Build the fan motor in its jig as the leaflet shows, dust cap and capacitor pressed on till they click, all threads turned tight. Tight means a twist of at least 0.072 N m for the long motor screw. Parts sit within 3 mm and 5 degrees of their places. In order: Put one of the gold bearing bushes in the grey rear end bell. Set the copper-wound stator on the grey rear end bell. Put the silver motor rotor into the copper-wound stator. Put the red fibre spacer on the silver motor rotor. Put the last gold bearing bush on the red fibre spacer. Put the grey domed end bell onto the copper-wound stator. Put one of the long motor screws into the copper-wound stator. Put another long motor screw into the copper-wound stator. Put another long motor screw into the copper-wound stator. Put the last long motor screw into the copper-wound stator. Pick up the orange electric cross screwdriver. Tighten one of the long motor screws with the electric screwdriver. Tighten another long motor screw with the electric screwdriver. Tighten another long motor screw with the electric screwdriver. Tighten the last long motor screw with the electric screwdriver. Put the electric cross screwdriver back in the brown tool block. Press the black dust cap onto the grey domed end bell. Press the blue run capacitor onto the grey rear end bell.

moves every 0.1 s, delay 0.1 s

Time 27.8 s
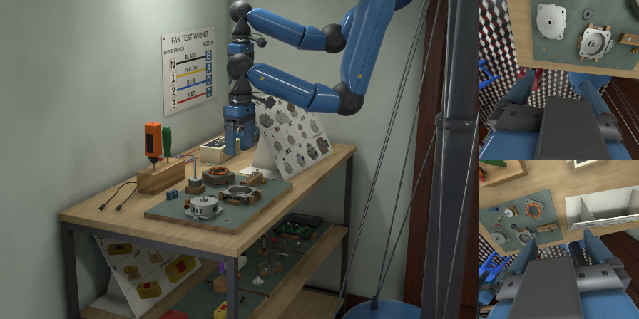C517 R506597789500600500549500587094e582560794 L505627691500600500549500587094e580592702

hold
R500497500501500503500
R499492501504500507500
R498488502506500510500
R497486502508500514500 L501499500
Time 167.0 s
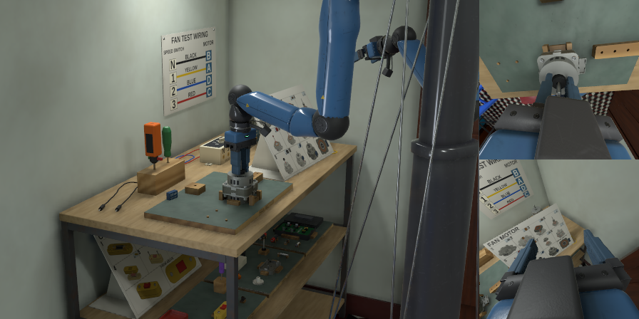C517 R609581814457542580588500548094e667601709 L505654722499600500567500575028e565602669

hold
L500500500
hold
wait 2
L501500500500500500511
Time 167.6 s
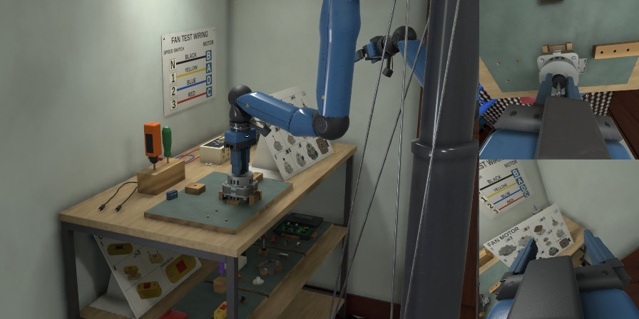C517 R609581814457542580588500548094e667601709 L505654722499600500567500575028e565602669

hold
hold
hold
L500499500
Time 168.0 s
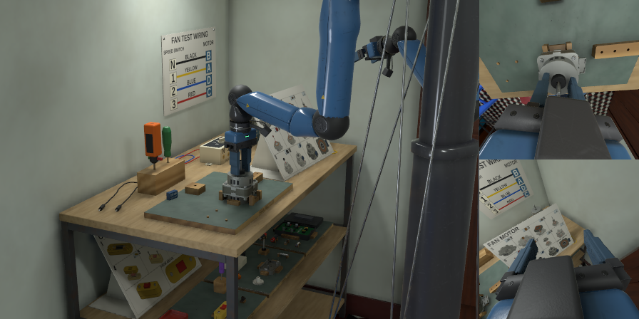C517 R609581814457542580588500548094e667601709 L505654722499600500567500575039e565602669

L500494500
L499486500500500500513
L499478500
L500474500
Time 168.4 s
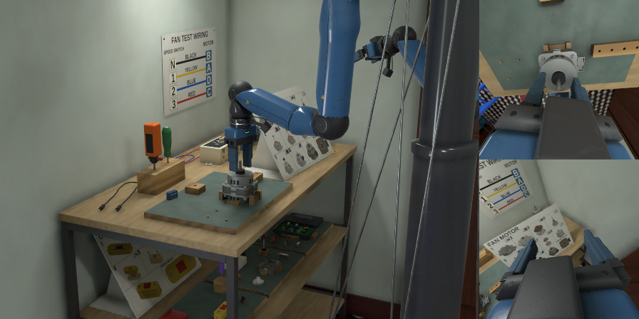C517 R609581814457542580588500548094e667601709 L505650722499600500567500575052e565602670

L488478500
L469485501500499499500
L457492502
L452498502499499500500
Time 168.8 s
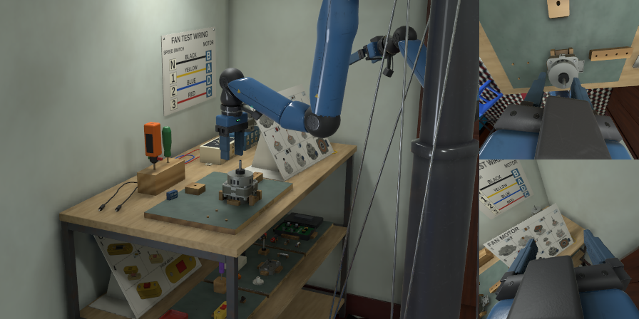C517 R609581814456542580588500548094e667601709 L496641722500600501566499575052e560601674

L451500502
L452499501500498500500
L452499501
L452500501500499501500
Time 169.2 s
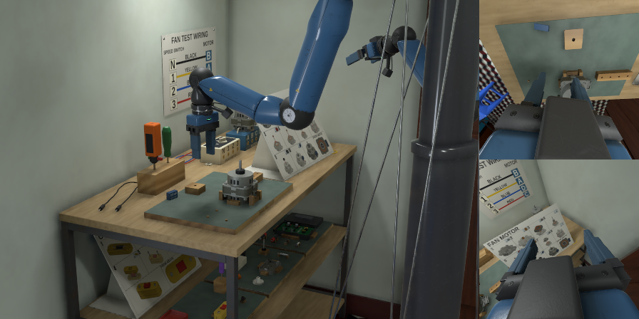C517 R609581814457542580588500548094e667601709 L474641723501600500564499577052e544598682

L456509501500499501500
L461521502500498501500
L471532502
L483540501500499501500
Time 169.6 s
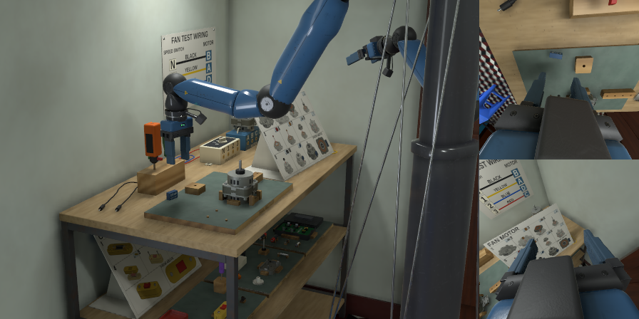C517 R609581814457542580588500548094e667601709 L456648724501600500563500578052e528591688

L493538500
L497529500500499501500
L499517500
L500506500
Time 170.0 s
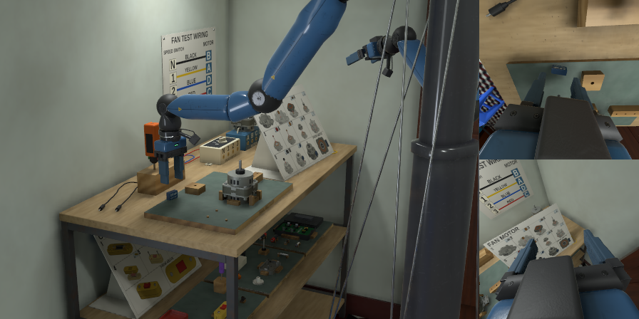C517 R609581814457542580588500548094e667601709 L452663724501600499562500579052e523588690

hold
hold
hold
L501508499
L502516499
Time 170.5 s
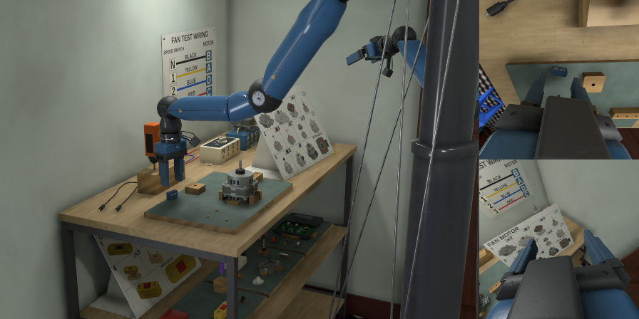C517 R609581814457542580588500548094e667601709 L452663724500600500562500579052e522588690

L502519499
L502518499
L501514499
L500508500
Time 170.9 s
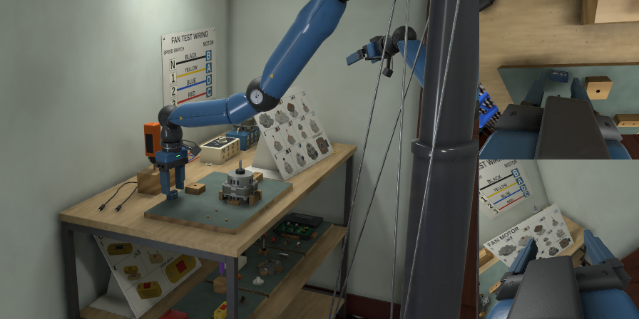C517 R609581814457542580588500548094e667601709 L453671724500600500562500579052e521587691

L500503500
hold
hold
L500500500500500500460
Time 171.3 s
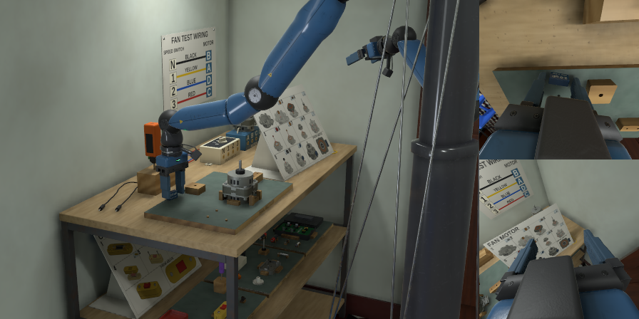C517 R609581814457542580588500548094e667601709 L453673724500600500562500579052e520586691

L500500500500500500460
L500500500500500500460
hold
L500499500501500500462
hold
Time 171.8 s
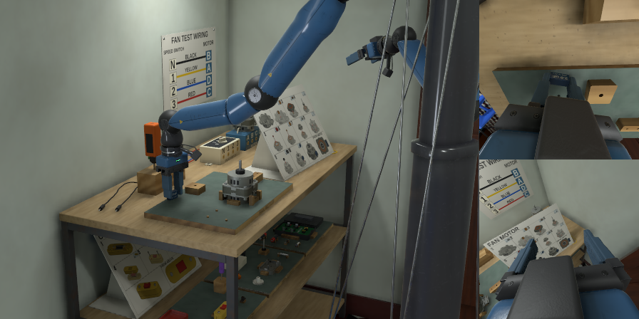C517 R609581814457542580588500548094e667601709 L453674724500600500562500579036e520586691

L500500500500500500500
hold
hold
hold
